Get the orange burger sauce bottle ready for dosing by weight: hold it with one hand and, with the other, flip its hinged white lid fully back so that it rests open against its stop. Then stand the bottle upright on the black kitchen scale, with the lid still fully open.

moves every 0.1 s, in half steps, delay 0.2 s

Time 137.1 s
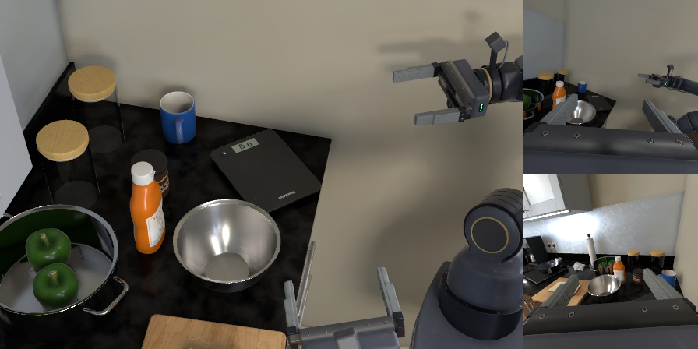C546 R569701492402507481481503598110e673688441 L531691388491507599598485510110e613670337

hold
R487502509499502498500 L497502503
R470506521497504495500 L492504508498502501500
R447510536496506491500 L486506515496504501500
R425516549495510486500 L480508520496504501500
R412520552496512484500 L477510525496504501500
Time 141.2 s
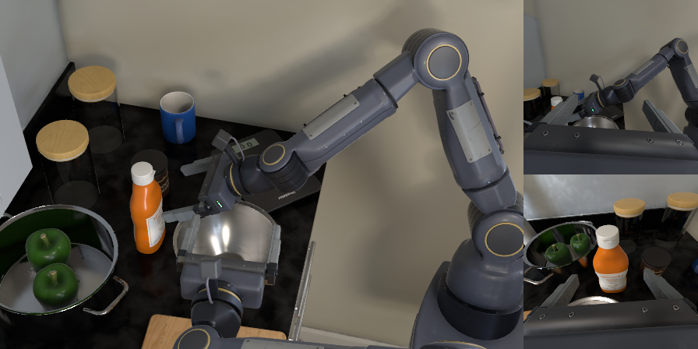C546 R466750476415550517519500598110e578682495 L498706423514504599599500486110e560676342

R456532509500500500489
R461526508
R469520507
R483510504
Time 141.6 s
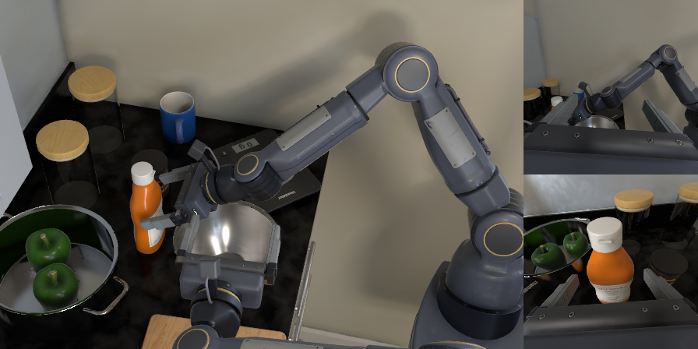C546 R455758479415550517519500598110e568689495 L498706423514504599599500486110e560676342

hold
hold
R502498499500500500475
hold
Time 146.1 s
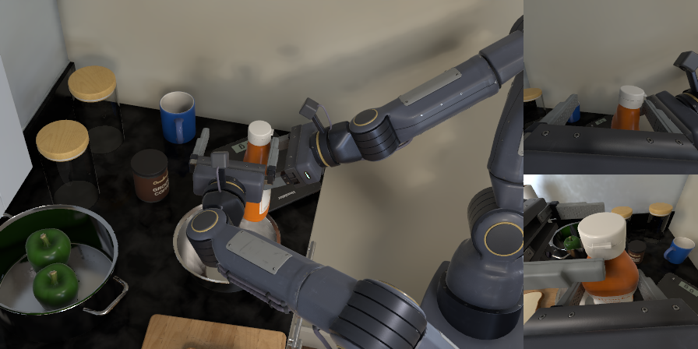C546 R504731476414550512514500599080e622669491 L498712478514504599599501486110e542685366

L503480497
L503476497501500498500
L502472499502500494500
L504470499502500492500
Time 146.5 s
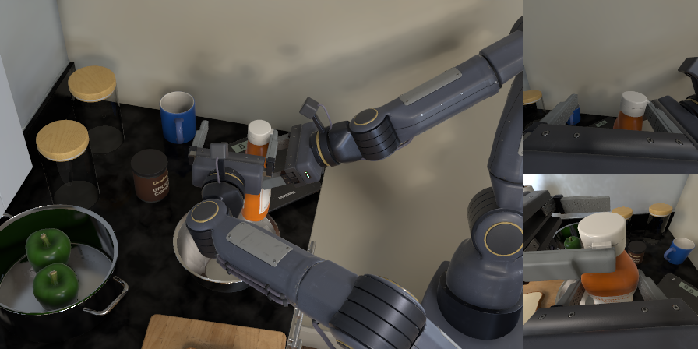C546 R504731476414549512514500599080e622669491 L498710480514504599599502486110e543685368

hold
hold
hold
R502516501501500496492 L504476499
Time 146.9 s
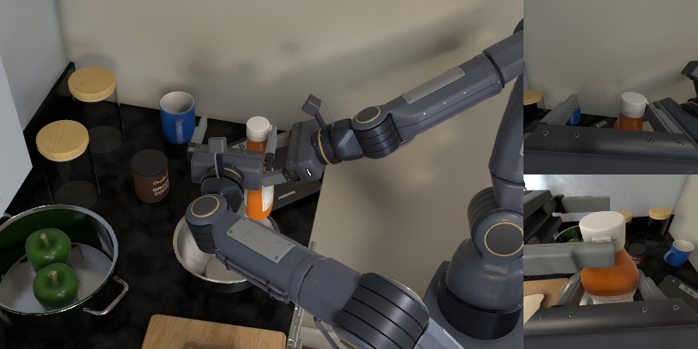C546 R504729476413548512513500599080e623669491 L498707479514505599599500486109e543684368

L505472497
L507470498
L507470498
hold
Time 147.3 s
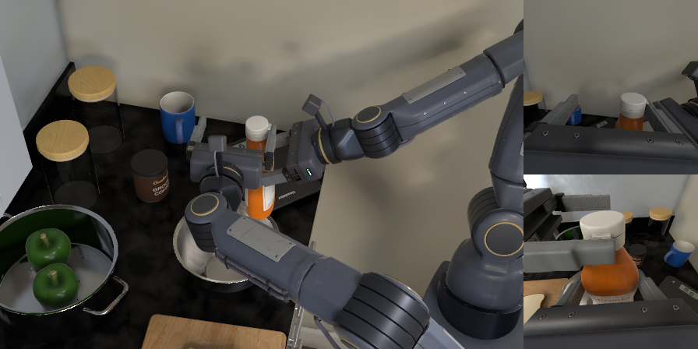C546 R504730476413549511513500599080e624669491 L497705479514504599599501486110e544684368

R502494499 L501502498
hold
hold
hold
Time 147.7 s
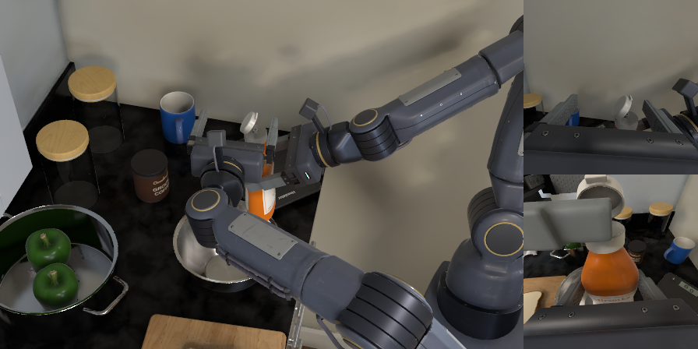C546 R504732476414550512513500599080e622669491 L498703479514503599599499486110e544683368

hold
L502504499498500491500
L502508499498500483500
L502514499496500474500
L502516499495500470500
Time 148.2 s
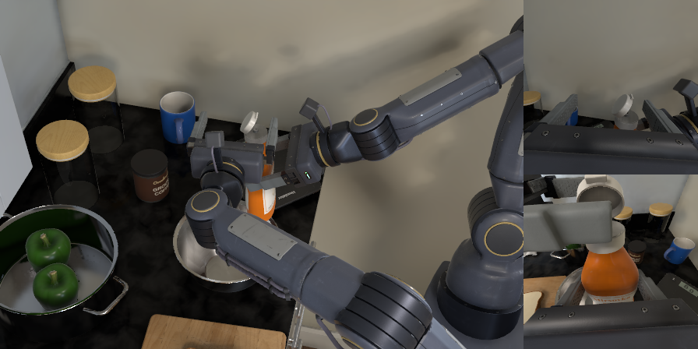C546 R504731476414550512513500599080e622669491 L498704479514503599599494486110e544683368

L502518499494500466500
L501520498495500464500
L501520498496500468500
L500516500497500472500
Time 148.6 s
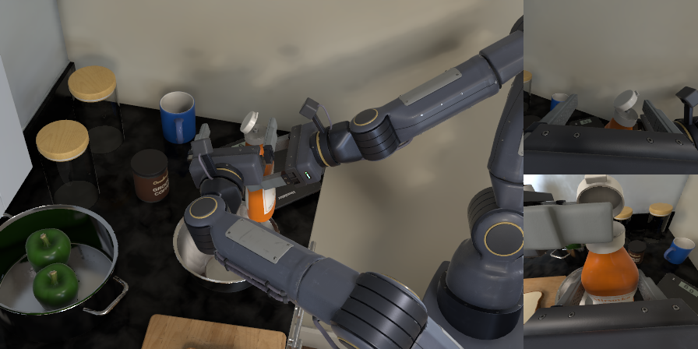C546 R504731476414550512513500599080e622669491 L498708480515503599594470487110e543684368

L492502500497500479500
L479486501497500487500
L470482503
L464486505
